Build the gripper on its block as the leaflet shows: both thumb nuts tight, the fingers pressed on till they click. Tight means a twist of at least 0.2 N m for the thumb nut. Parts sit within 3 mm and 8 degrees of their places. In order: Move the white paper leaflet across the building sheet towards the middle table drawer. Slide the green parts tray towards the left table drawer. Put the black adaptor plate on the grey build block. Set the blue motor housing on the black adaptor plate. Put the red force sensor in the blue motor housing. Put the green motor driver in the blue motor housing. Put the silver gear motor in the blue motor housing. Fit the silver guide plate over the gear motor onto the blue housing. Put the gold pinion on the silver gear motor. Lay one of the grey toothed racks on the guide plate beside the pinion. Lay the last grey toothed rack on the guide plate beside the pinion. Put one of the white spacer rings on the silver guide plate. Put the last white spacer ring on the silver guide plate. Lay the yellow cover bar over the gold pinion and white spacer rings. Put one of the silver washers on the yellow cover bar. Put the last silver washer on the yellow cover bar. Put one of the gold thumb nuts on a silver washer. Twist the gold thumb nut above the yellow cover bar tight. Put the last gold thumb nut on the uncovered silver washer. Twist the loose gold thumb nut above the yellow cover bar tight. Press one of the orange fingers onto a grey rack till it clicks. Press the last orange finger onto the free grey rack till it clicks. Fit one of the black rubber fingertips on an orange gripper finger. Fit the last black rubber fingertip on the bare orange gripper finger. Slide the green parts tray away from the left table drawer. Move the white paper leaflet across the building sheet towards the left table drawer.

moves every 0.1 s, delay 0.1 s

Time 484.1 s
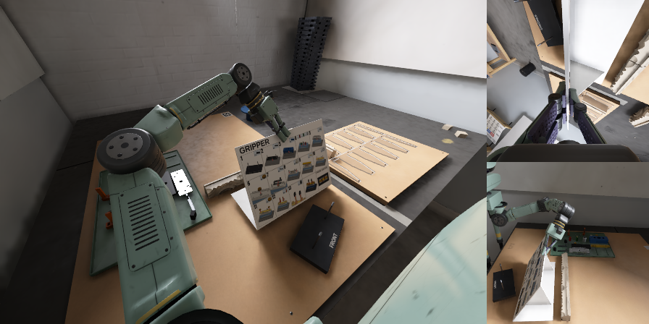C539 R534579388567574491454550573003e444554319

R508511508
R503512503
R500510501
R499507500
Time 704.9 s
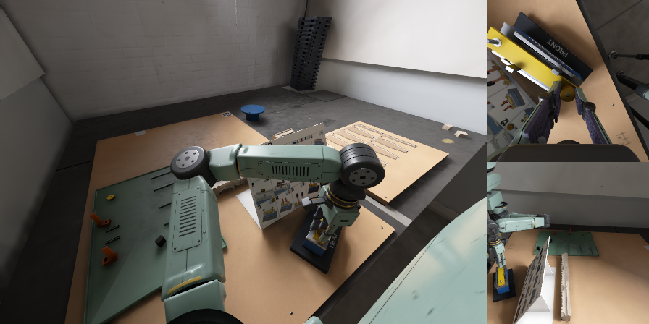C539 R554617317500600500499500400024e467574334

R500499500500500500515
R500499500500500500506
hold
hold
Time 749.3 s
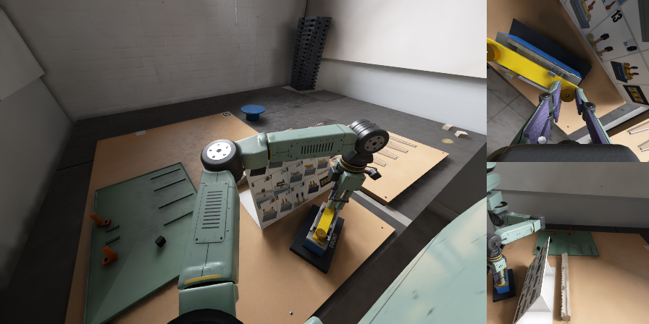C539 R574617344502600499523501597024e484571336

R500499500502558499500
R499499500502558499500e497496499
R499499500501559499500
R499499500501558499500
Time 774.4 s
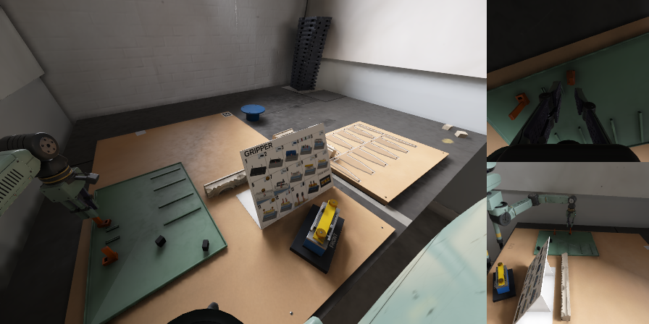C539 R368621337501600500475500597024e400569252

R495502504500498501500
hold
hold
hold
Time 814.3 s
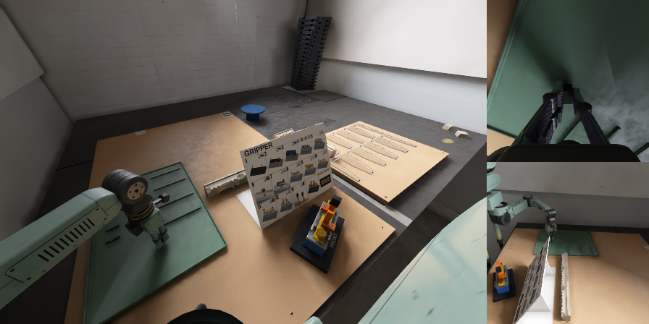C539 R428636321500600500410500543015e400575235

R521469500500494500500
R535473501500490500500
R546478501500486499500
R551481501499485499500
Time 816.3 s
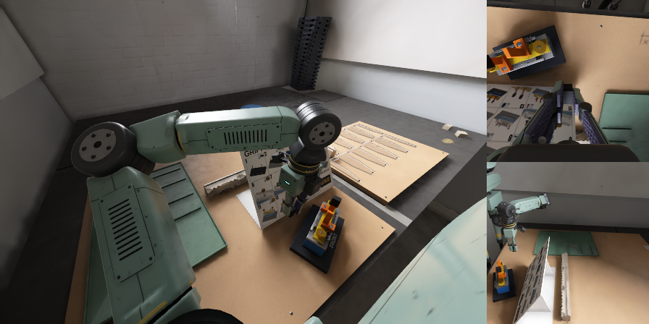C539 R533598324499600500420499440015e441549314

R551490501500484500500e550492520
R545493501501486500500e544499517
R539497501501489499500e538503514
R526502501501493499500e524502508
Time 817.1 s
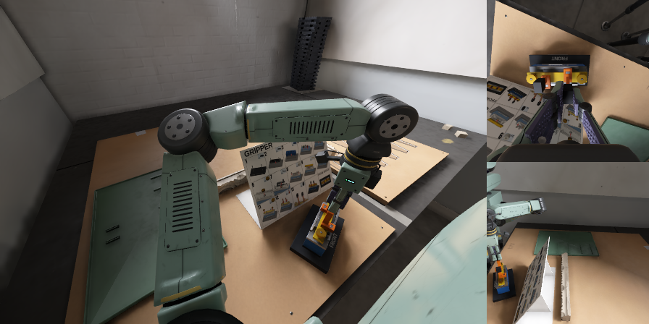C539 R560596324500600500440500420015e470548327

hold
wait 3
R500503500
R500505500500500501500
R500506500
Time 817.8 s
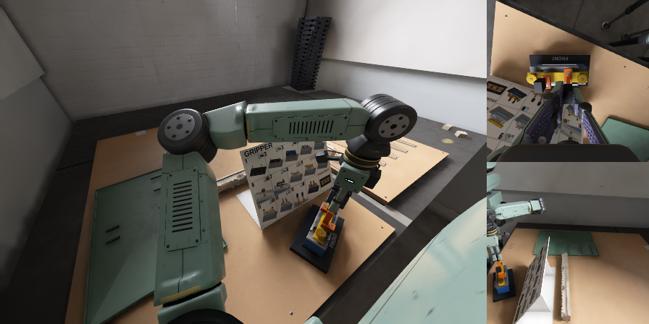C539 R560596324500600500440500420015e470548327

R500505500
R500504500
R500503500
hold
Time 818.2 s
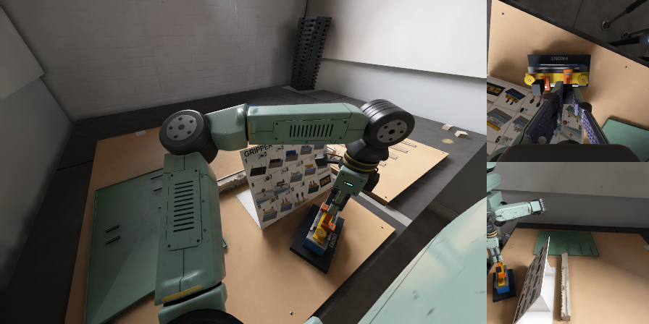C539 R560599324499600500440500420015e471549327

R500501500
hold
hold
R500506500
R500511500
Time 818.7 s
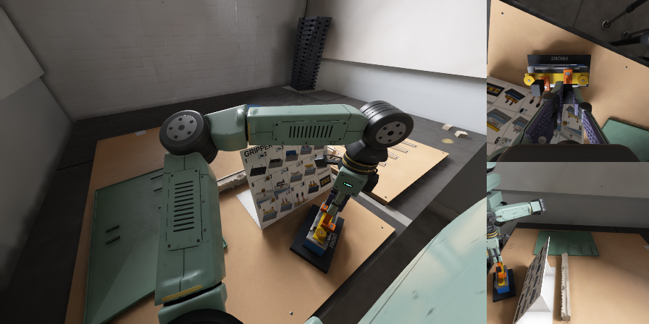C539 R560599324499600500440500420015e470549327

R500511500
R500509500
R500507500
R499505500
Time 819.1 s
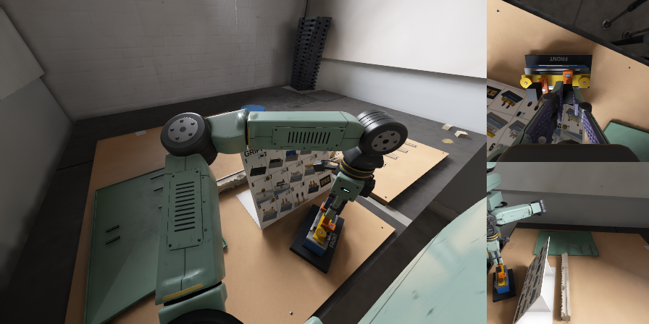C539 R560604324499600500440499420015e470550328

hold
hold
hold
R500500500500500500514
R500500500500500500506
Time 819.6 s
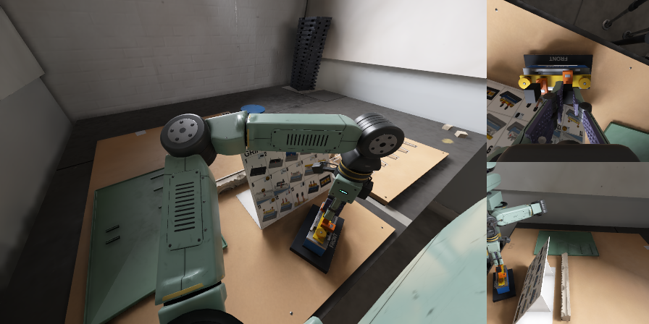C539 R559605324499600500440500420015e470551328

hold
hold
R500495500
R500486500
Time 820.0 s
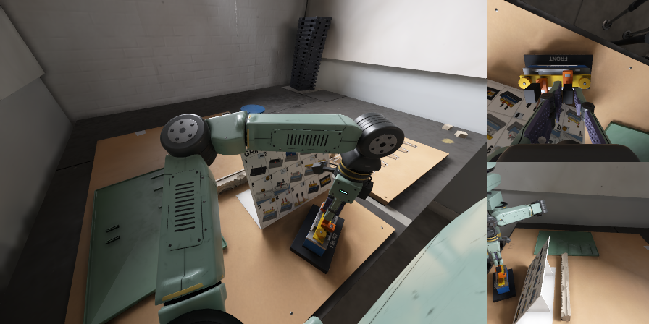C539 R559605324499600500440500420021e470551328

R497477500500501500500
R490470500500504500500e493492495
R475477501500511500500e478500494
R456494501501518500500e459514493
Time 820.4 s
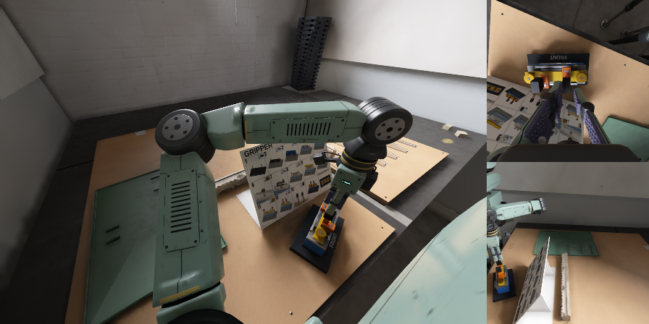C539 R557595324499600500437500422021e468548327

R444507500500523500500
R440512499500525500500e442523483
R440513497500526500500e441516473
R440514495500526500500e441510463
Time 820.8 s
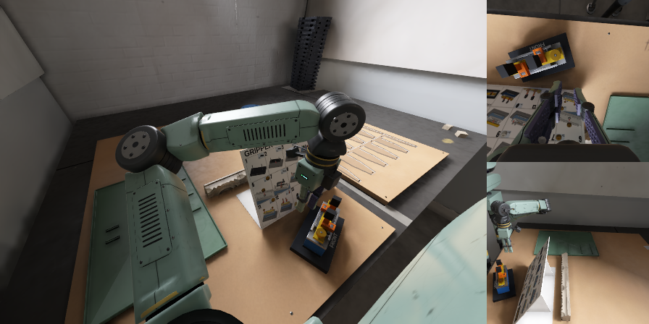C539 R535596324501600501416501446021e447556321

R440515493500526500500e442505453
R441516490500526500500e447511450
R443516488499525501500e452514448
R443516487499525501500e457510440
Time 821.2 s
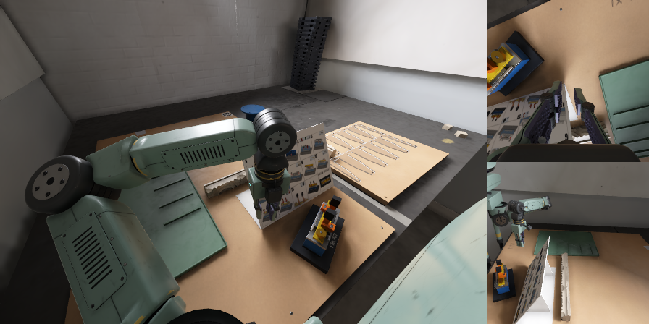C539 R509602321502600502402503483021e421561302

R443517484500526500500e461510431
R444518481500526500500e467517430
R445519480499525500500e475518429
R446520479499525500500e483513424
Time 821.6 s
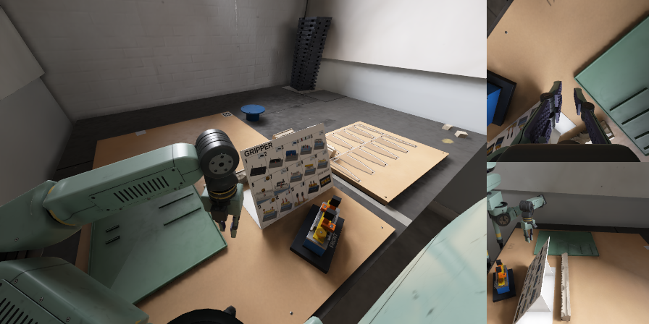C539 R484610314503600501402503521021e404567273

R446521477500525501500e491509420
R448521475500525501500e498513423
R450520474499524501500e505512428
R453520474499523500500e512507432
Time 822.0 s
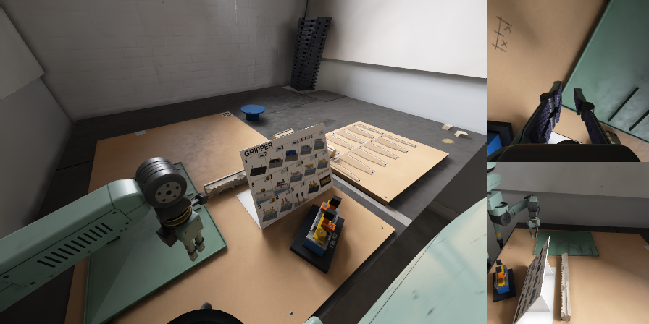C539 R460619304503600499417503556021e399574238

R457519475499521500500e516503442
R464517478500518501500e515511454
R474513484500513501500e512510471
R483508490499509501500e507502483
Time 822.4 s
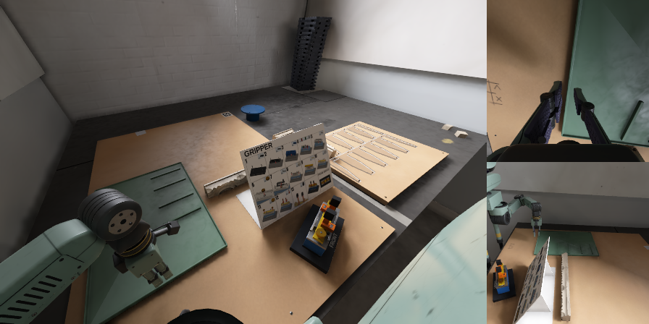C539 R442627293504600498439504579021e406579211

R490504495499505501500e504495491
hold
hold
R500499500
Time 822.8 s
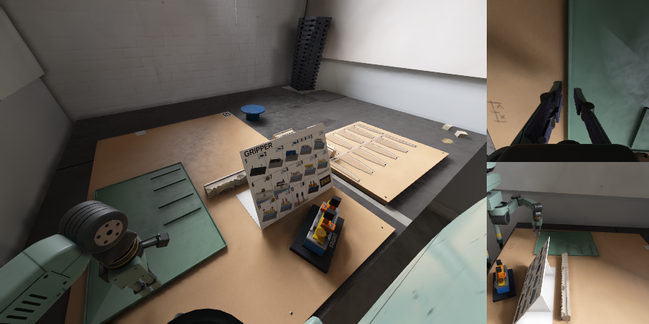C539 R437630290503600496446505584021e408579206

hold
hold
hold
R500506501
R500513501
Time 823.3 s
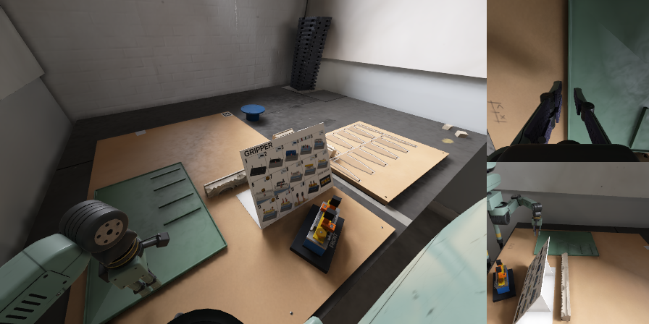C539 R437630290503600496446504584021e408578206

R499519501501501501500
R499521500
R500518500
R500513500
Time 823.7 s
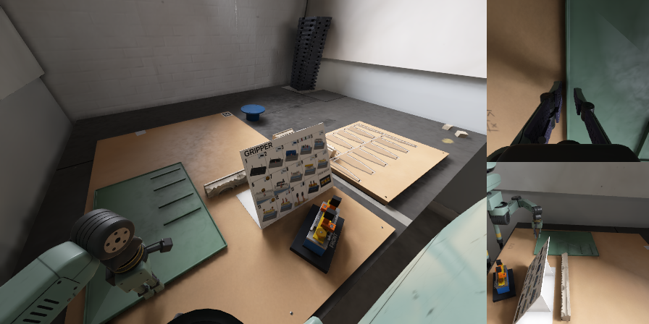C539 R437637290502600497446504584021e408582206

R500508500
R500505500
hold
hold
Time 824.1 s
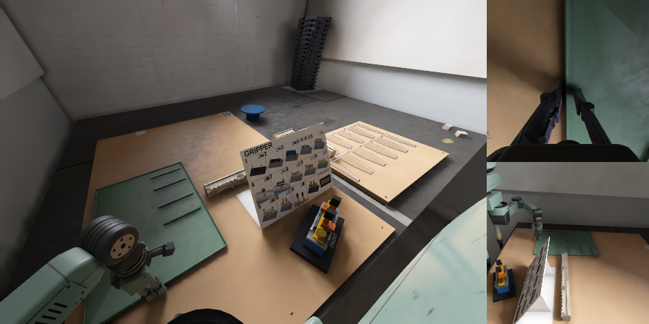C539 R437641290502600497446503584021e408584206

R500501500500500500479
hold
hold
hold
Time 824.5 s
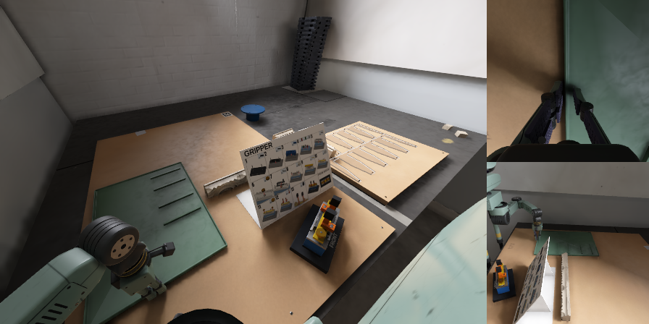C539 R437641290501600498446503584016e408584205

hold
hold
hold
hold
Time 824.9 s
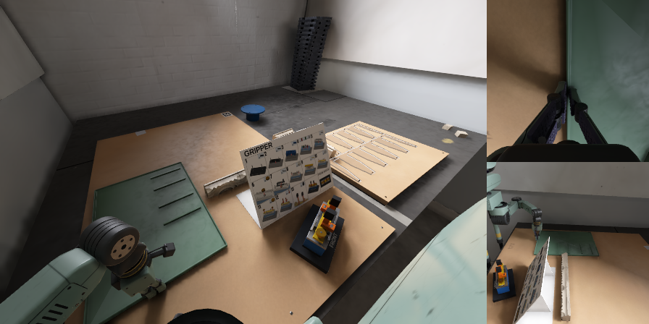C539 R437642290502600497446504584005e408584205

hold
hold
R497500506
R494500511
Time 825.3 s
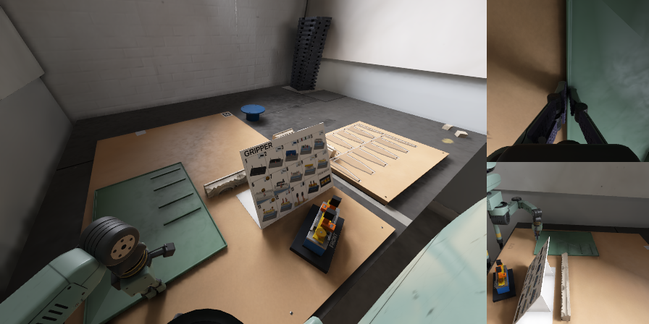C539 R437642290502600497446504584005e408584205

R489500519
R485500525
R482500530
R481500532
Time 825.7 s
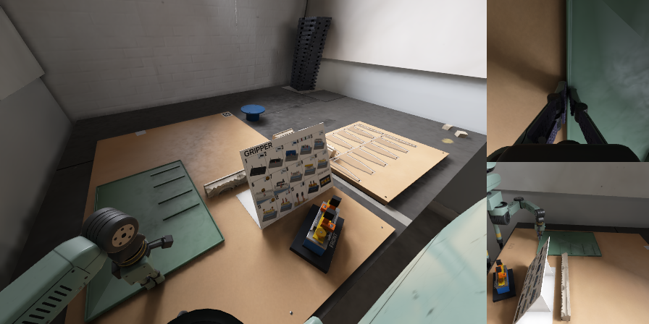C539 R433642296502600496446504584005e405584212

R481500534
R481500534
R482500530e493504525
R484500526e495504521
